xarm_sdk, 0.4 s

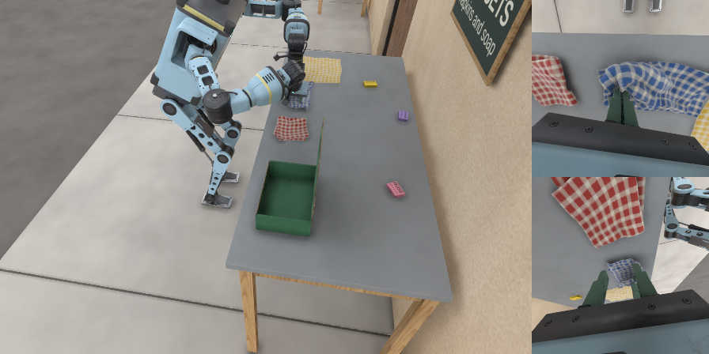R 473 -258 133, 1 51 -86, -100 2 0, 44. L 455 -89 93, 0 -11 -99, 22 97 -10, 2. Base. Camera 554 -1558 973, -11 69 -71, 99 15 0
right.set_servo_cartesian([472.9, -257.9, 133.0, 179.8, 30.5, -91.3])
right.set_gripper_position(340)
left.set_servo_cartesian([455.2, -89.3, 93.1, -174.1, 1.3, 167.5])
left.set_gripper_position(14)
base.move(0.0, 0.0, 0.0)

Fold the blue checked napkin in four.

right.set_servo_cartesian([472.9, -257.8, 133.3, 179.7, 30.4, -91.3])
left.set_servo_cartesian([464.2, -95.2, 67.8, -172.3, 1.5, 168.8])
left.set_gripper_position(0)
base.move(0.0, -0.1, 0.0)
